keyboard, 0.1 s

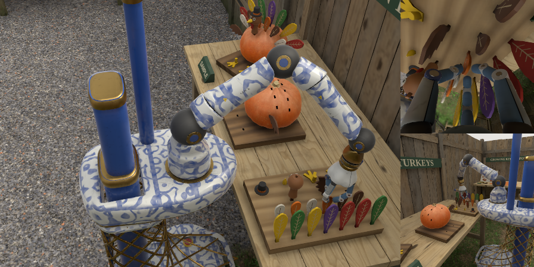R 433 1109 897, -17 99 -3, 20 0 -98, 19, tips 0 -17 147, 16 9 147, -15 9 147. Base. Camera 1230, 0 68 73, 100 0 0

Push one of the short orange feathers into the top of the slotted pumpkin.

> f5 x16 thumb 0 -2 0 index 2 1 0 middle -1 1 0
